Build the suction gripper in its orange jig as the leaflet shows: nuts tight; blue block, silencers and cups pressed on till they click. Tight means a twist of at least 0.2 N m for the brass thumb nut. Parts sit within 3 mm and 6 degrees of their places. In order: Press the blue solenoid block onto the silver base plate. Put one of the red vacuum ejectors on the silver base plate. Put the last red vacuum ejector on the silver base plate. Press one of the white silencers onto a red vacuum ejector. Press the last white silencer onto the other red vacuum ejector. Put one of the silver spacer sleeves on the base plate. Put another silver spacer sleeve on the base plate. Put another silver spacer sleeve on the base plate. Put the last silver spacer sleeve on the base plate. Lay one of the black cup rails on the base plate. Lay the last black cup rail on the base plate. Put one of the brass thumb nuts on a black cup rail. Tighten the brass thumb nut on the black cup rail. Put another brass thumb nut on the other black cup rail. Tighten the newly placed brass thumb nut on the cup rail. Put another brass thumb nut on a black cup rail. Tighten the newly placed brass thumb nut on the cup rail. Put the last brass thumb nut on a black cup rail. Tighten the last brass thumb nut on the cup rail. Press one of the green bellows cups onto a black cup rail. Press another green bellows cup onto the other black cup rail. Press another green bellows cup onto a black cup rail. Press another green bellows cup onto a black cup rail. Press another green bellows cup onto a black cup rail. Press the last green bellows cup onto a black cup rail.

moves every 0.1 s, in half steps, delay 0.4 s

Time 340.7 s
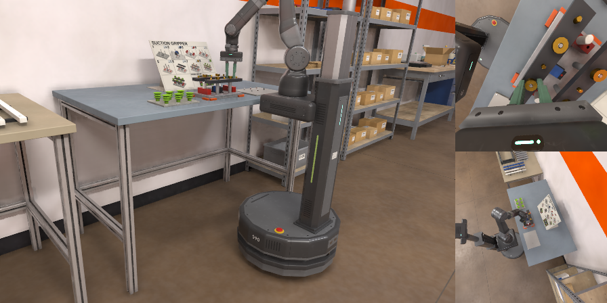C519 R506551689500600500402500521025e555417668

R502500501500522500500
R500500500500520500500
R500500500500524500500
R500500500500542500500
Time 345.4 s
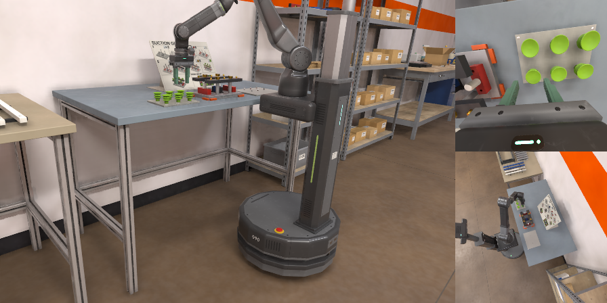C519 R447558651500600500427500432052e518437650

hold
hold
hold
hold
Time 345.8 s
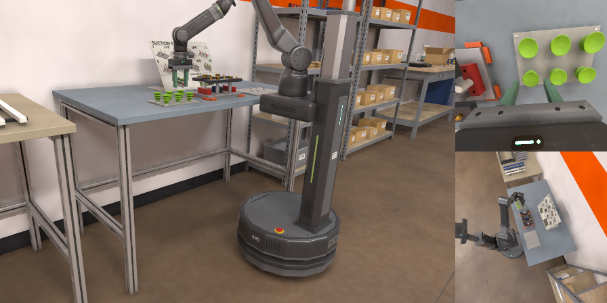C519 R446561650501600500429500430052e515440649

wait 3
R504520500499500502500
R504540502
R502540501
R502528501
hold
R502502501
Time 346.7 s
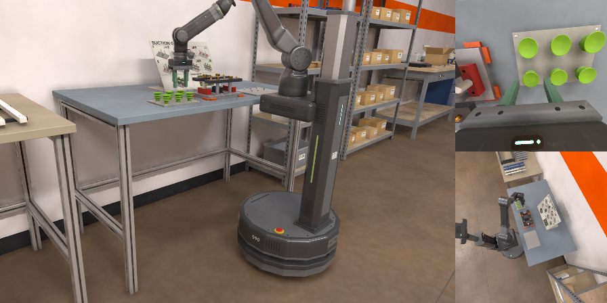C519 R447562650500600500429500430052e515441649

hold
hold
R503498499500502500460
R503498499500502500460
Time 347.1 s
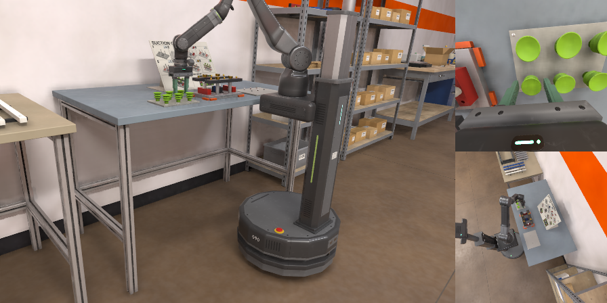C519 R447569650500600500429500430052e511444648

R502498501500500500460
hold
R502500501500500500460
R503500499500500500490
R503500499500500500490
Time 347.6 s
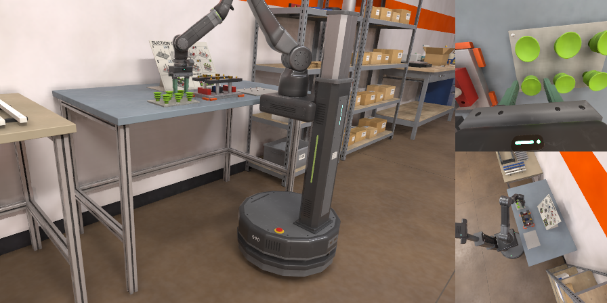C519 R447569650500600500428500430052e511444648

R503500499499500502490
R503500499499500502490
R502500501500500500490
R502500501500500500490
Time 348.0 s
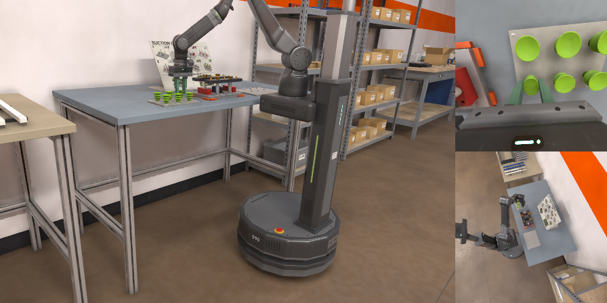C519 R446569650500600500428500430029e511444648

R502500501500500500490
R502500501500500500490
R502500501500500500490
R502500501500500500490
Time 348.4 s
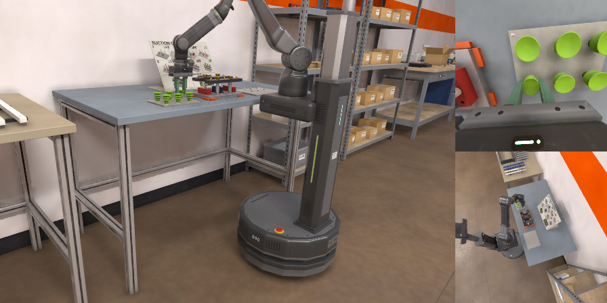C519 R447569650500600500428500430032e511444648

R502500501500500500490
hold
hold
R502472501
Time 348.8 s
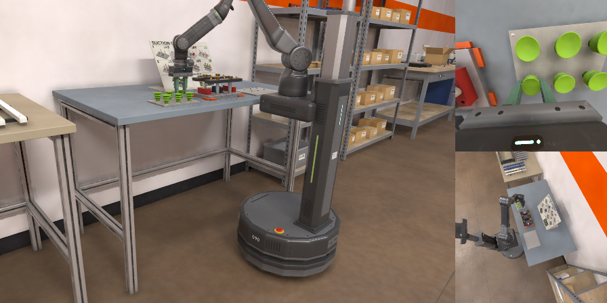C519 R446569650500600500428500430036e511444648

R504446502
R513428511
R522426524
R533428541
R545438554
R557450569500502500500
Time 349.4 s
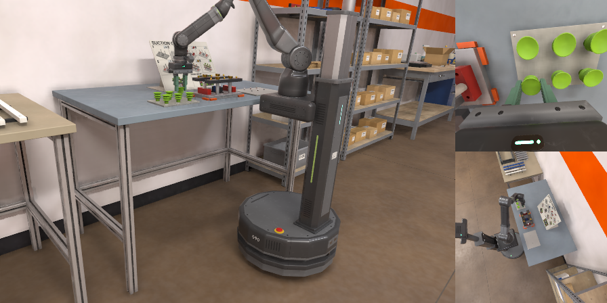C519 R447564650500600500428500430037e514441649

R564458579
R567466585
R569472586
R567482585
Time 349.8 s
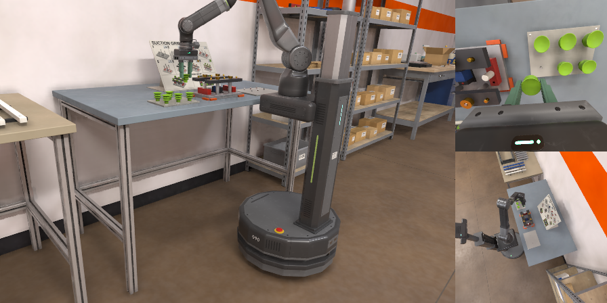C519 R453549658500600500428499430037e525432655

R567490585
R569496586
R568498583
R565498579
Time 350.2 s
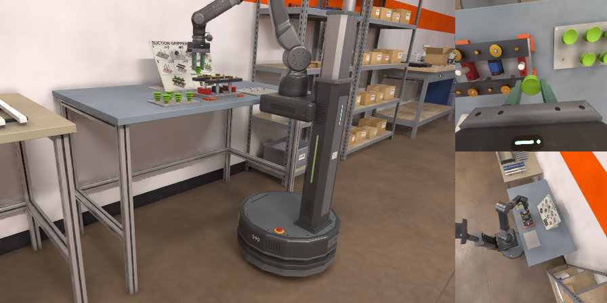C519 R467541676499600499428499431037e538424663

R561500575
R552500566
R544502555
R535502542
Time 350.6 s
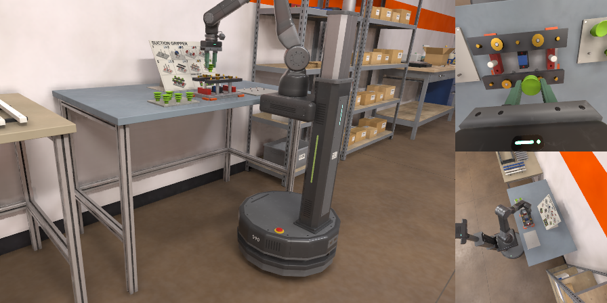C519 R482540694499600499428499431037e547420670

R526502533
R518502522
R513502513
R507500508
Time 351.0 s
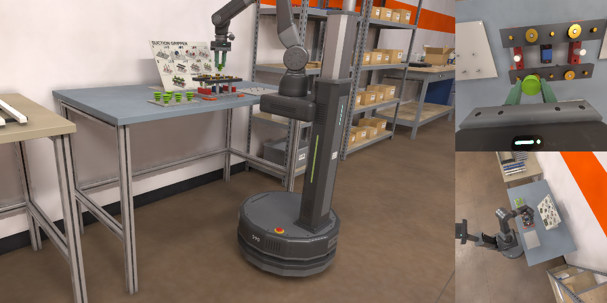C519 R493540709499600499428499431037e552419675

R504500504
R502504501
R503508499
R501508498
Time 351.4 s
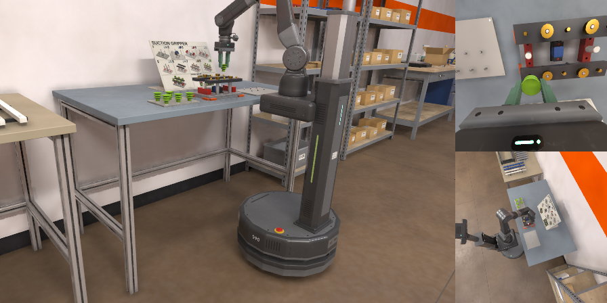C519 R497541714500600500428499431037e553418677

hold
R502502501
hold
hold
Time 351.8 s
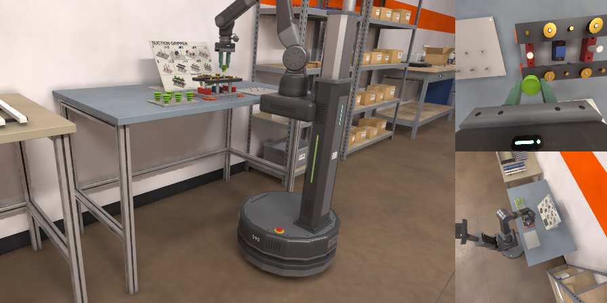C519 R498542715500600500428500431037e553419677

hold
hold
R501500498
hold
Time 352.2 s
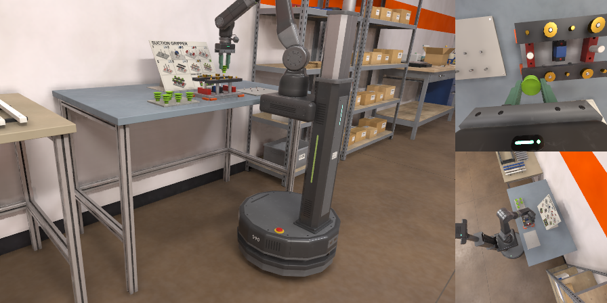C519 R497543715500600500428500431037e552419677

R501500498
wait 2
R501502498
R503508499
R502510501
R502512501
R500514500
R503518499
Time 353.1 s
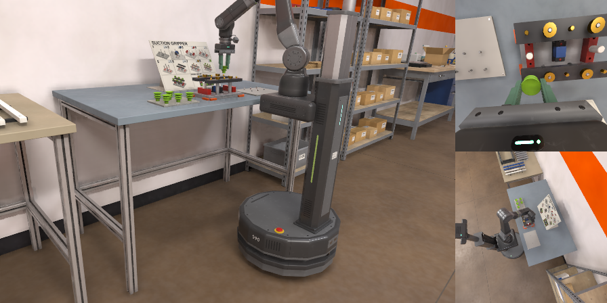C519 R497543714500600500428500431037e552419677

R503522499
R503524499
R503520499
R503516499
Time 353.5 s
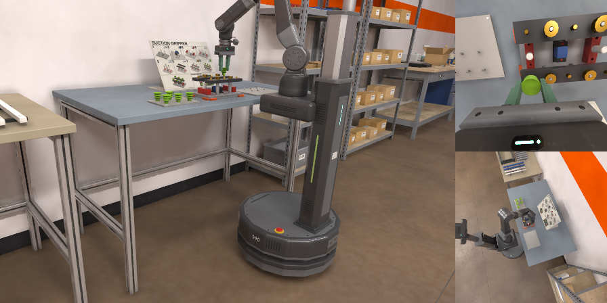C519 R497546714500600500428499431037e550420678

R503508499
R503498499
R503496499
hold
hold
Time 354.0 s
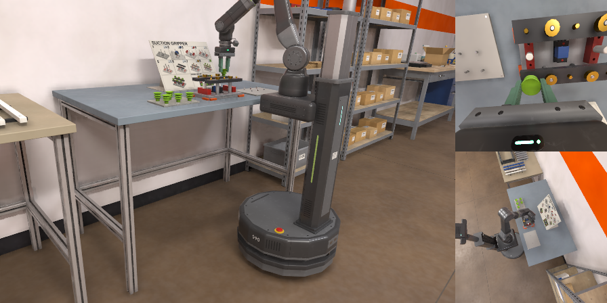C519 R497547715499600500428499431037e549420678

R503498499
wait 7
R503498499500500500515
hold
hold
hold
hold
hold
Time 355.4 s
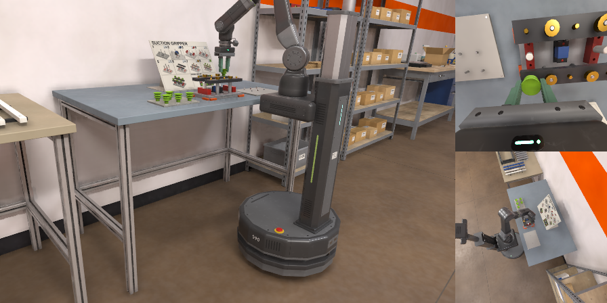C519 R497547715500600500428500431037e549420678

R500494500
R502470501
R502450496
R495458487
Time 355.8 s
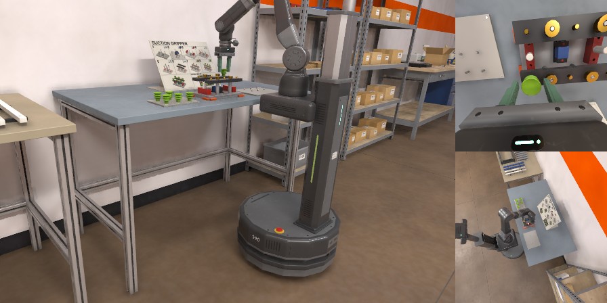C519 R497547714500600500428500431052e549420678

R488478474
R479496456
R471504441
R465510427
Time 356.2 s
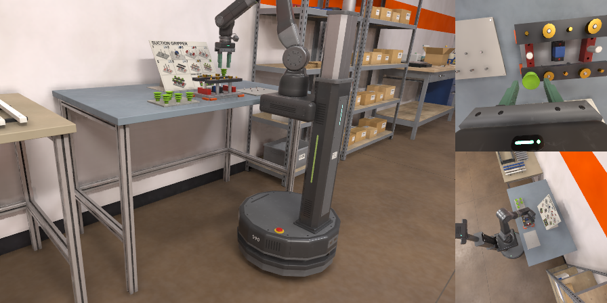C519 R497540714499600500428499431052e553418677

R459510417
R457512412
R458512410
R459512412
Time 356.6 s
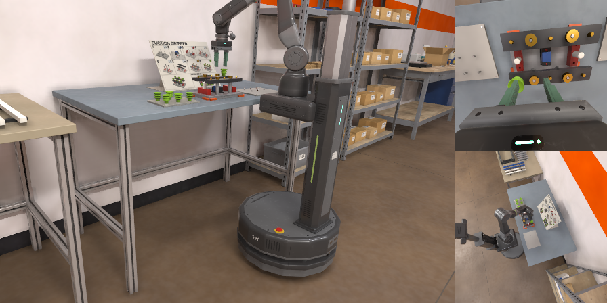C519 R492539703500600500428500431052e553418673

R457512412
R457512412
R457512412
R458514414
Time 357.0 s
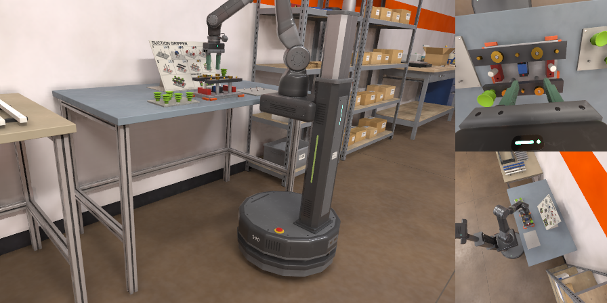C519 R482542684500600500428500431052e548420667

R458516414
R460518418
R464518424
R469522436
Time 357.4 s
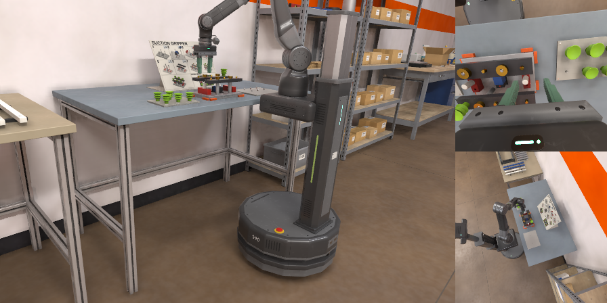C519 R473545665500600500428500431052e541423659

R473526446
R479530456
R485530468
R490530479
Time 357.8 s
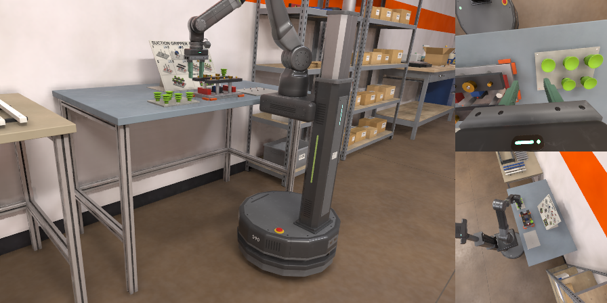C519 R464549647500600500428500431052e533427651

R495528488
R499520493
R500512496
R501506498
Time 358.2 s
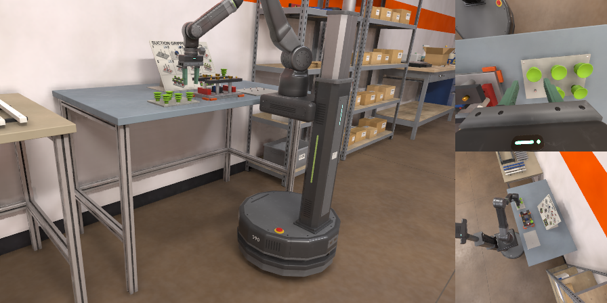C519 R459556639500600500428500431052e527432645

R502504501
hold
hold
hold
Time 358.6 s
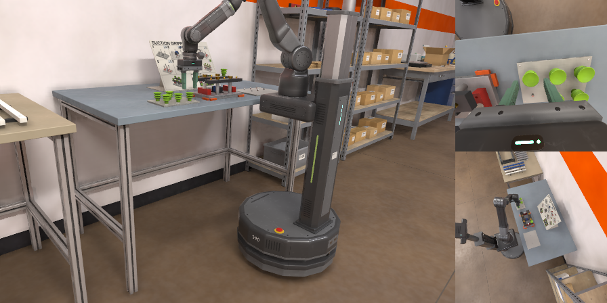C519 R459560637500600500428500431052e523435643

hold
R503520504
R501540507
R500540504
R501526503
R502512501
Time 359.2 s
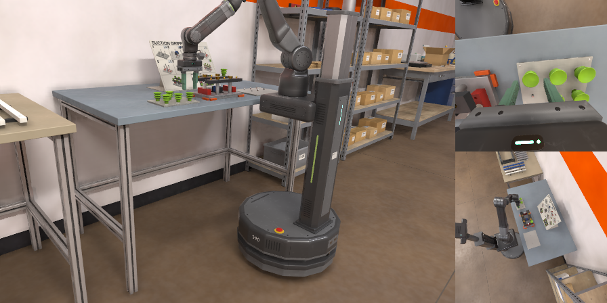C519 R459561637500600500428500431052e523435643

hold
hold
R502500501500500500460
R502500501500500500460
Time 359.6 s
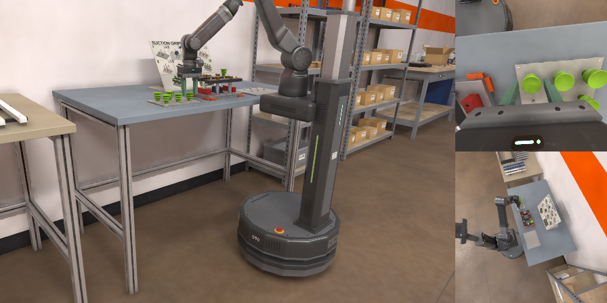C519 R458569638500600500428500431052e519439642

R502498501500500500460
hold
R502498501500500500460
R502500501500500500490
R502500501500500500490
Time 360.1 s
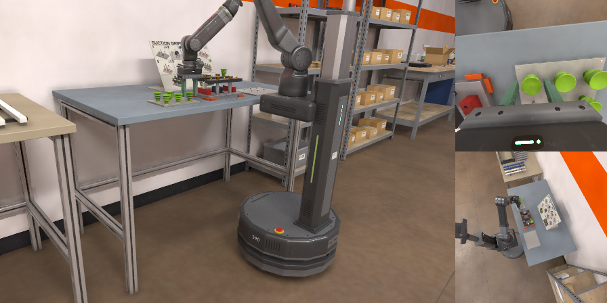C519 R458569638500600500428500431052e518439642

R502500501500500500490
R502498501500500500490
R502498501500500500490
R502498501500500500490
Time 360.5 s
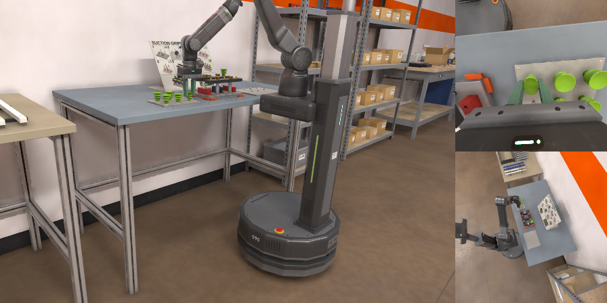C519 R458569638500600500428500431028e518439642

R502500501500500500490
R502500501500500500490
R502498501500500500490
R502498501500500500490
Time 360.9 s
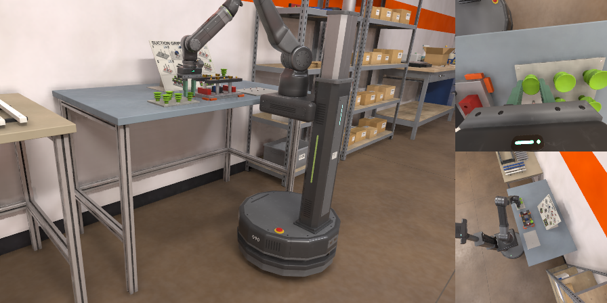C519 R458569638500600500428500431033e518439642

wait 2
R503472499
R504442502
R511422510
R522420522
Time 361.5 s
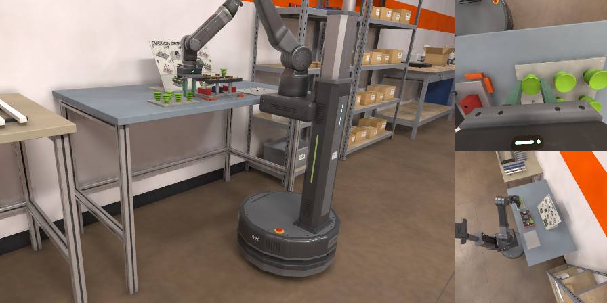C519 R458569638500600500428500431037e518439642

R536424536
R548432551
R562446564
R571460573
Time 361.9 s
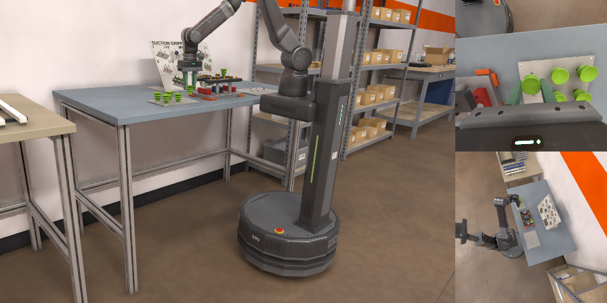C519 R459559639500600500428500431037e524434644

R575474578
R575486578
R574494577
R574496577
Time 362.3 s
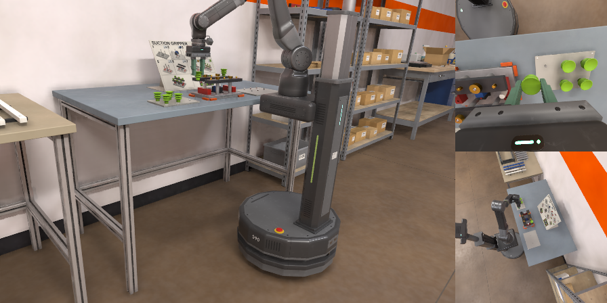C519 R469544649500600500428500431037e539424652

R575498578
R575498578
R571498573
R565500568
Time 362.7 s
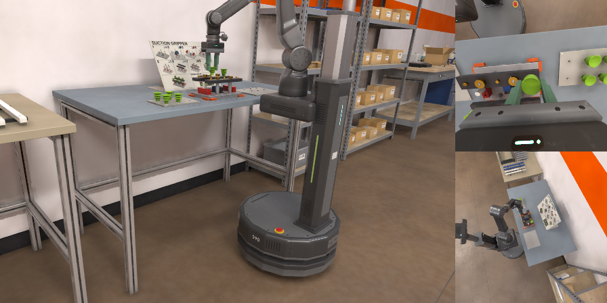C519 R485541666500600500428499431037e552418660

R557502560
R548500551
R539500539
R530500530
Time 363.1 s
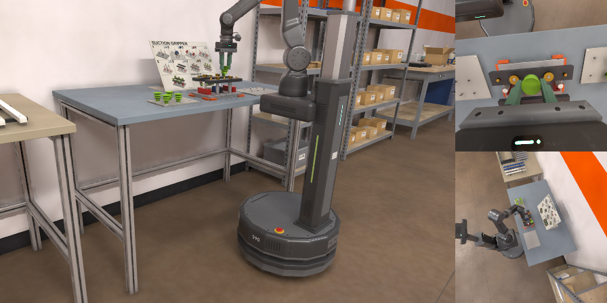C519 R501540682500600499428499431037e563415665

R519502521
R512502512
R508502506
R504502504
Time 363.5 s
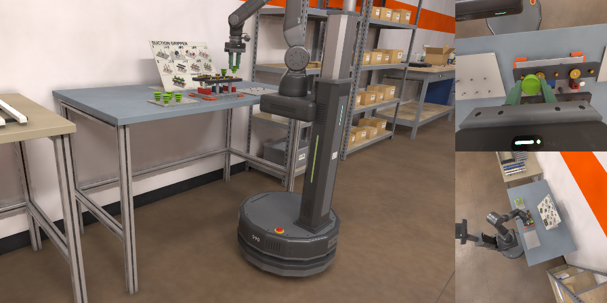C519 R512541693500600500428500431037e569414667

R501504503
R500506500
R500506500
R500506500
